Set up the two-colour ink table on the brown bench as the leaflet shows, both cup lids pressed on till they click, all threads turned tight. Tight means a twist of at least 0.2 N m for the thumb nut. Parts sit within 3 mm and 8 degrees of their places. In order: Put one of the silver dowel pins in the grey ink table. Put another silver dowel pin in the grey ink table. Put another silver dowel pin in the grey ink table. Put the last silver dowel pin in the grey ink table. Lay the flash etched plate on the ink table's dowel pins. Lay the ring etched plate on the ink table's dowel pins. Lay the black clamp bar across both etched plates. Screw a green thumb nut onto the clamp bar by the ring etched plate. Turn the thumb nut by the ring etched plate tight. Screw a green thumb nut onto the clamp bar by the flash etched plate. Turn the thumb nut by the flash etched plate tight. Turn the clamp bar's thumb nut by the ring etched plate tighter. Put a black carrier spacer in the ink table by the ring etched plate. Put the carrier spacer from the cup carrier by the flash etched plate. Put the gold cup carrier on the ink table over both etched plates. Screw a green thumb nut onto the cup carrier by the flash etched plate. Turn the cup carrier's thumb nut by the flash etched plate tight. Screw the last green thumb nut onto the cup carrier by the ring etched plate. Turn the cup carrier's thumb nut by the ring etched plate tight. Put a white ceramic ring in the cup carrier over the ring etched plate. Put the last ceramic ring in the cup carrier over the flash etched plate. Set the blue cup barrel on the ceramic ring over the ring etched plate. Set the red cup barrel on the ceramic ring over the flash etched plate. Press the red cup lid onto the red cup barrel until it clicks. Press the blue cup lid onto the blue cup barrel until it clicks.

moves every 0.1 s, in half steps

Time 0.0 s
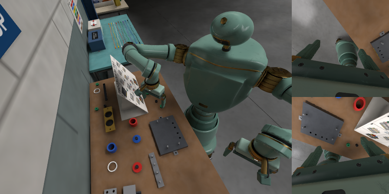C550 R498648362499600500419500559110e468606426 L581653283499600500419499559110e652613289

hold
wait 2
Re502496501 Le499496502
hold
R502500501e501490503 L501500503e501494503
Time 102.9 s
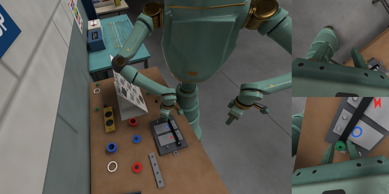C550 R518692361501600498447499415036e461601388 L600670341500600500428500431066e668601361

R499500502502390501500
R502500501502392501500
R500500500500390500500
R498498499500390500500
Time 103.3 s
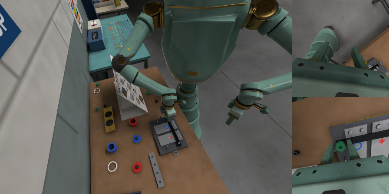C550 R518692361500600499528499404036e462599386 L600670341500600500428500431066e668601361

R500498500500390500500
R499500502500390500500e506486490
R500500500500388500500
R500498500500388500500
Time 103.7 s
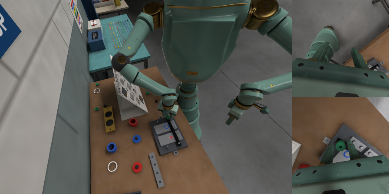C550 R518692361500600499590500457036e463596384 L600670341500600500428500431066e668601361

R500498500498390499500
R499500502498390499500
R501500503500390500500
R500500500500388500500
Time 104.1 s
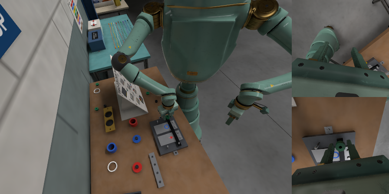C550 R518692361500600499587500549036e464594383 L600670341500600500428500431066e668601361

R500498500500390500500
R500498500500398500500e509484489
R499500502500436500500
R500500500500480500500
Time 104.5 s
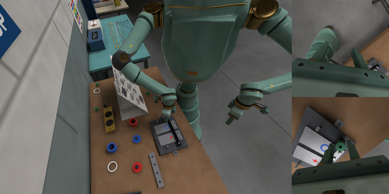C550 R518692361500600499536501593036e465592381 L600670341500600500428500431066e668601361

hold
hold
R500498500500500500463
hold
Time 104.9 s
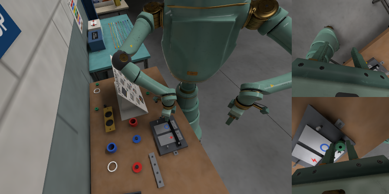C550 R518692361500600499535501594026e465592381 L600670341500600500428500431066e668601361

hold
hold
R500500500500526500500
R500500500500570500500
